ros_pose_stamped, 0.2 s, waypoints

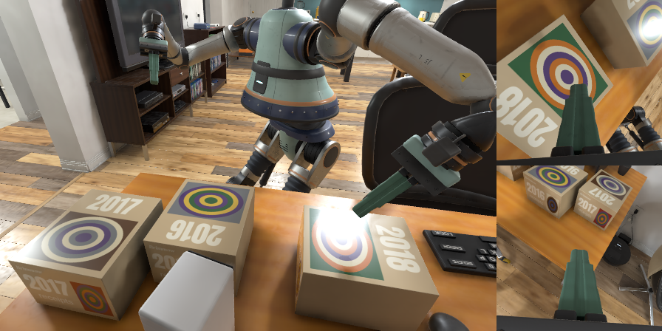R 488 -61 1006, 32 71 -62, 95 -29 15, 0. L 353 584 909, 36 -40 -84, 13 -87 47, 0. Camera 710 755 1203, -49 -70 -52, -83 56 2
right_pose: {position: {x: 0.4880, y: -0.0609, z: 1.0063}, orientation: {x: -0.704, y: -0.563, z: -0.385, w: 0.199}}
right_gripper: {position: 0.0000}
left_pose: {position: {x: 0.3530, y: 0.5840, z: 0.9090}, orientation: {x: 0.953, y: 0.110, z: 0.163, w: 0.229}}
left_gripper: {position: 0.0000}

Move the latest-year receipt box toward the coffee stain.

right_pose: {position: {x: 0.4909, y: -0.0672, z: 1.0005}, orientation: {x: -0.703, y: -0.573, z: -0.378, w: 0.188}}
right_gripper: {position: 0.0002}
left_pose: {position: {x: 0.3479, y: 0.5951, z: 0.8960}, orientation: {x: 0.953, y: 0.119, z: 0.137, w: 0.243}}
left_gripper: {position: 0.0006}
